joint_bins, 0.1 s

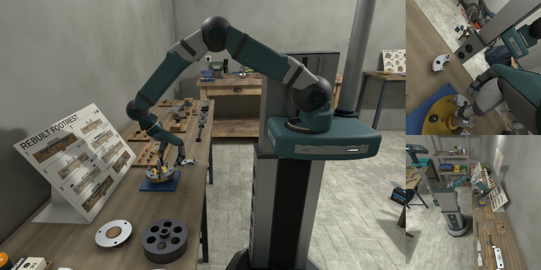R joints 92 52 84 80 168, 35 -456 74, 13 -1 -99, -13 99 -3, 38, tips 22 1 124, 21 54 125, 4 52 124. Torso joints 699. Base. Camera 794 -276 508, -92 -8 -39, -7 100 -4

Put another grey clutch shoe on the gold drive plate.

128 126 128 130 128 119 127 128 128 128 128 128 128 128 128 128 128 128 128
